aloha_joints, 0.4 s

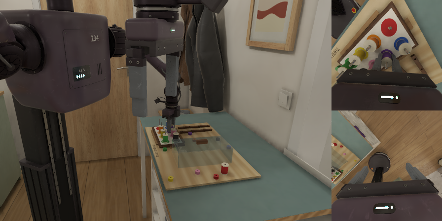R joints -32 146 51 100 -83 45 142, 466 -212 450, 0 0 -100, 0 -100 0, 110. L joints 86 112 -125 107 -52 -9 71, 199 523 46, 0 -1 -100, 17 98 -1, 25. Torso joints 839. Base. Camera 623 -545 559, -37 87 -34, 92 40 1
[1.501, 1.961, -2.179, 1.874, -0.915, -0.157, 1.246, 0.23, -0.551, 2.547, 0.888, 1.741, -1.455, 0.779, 2.471, 1.00, 0.839, 0.000, 0.000, 0.000]

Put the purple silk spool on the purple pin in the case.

[1.500, 1.960, -2.181, 1.873, -0.913, -0.156, 1.246, 0.37, -0.552, 2.548, 0.889, 1.740, -1.455, 0.779, 2.472, 1.00, 0.839, 0.000, 0.000, 0.000]
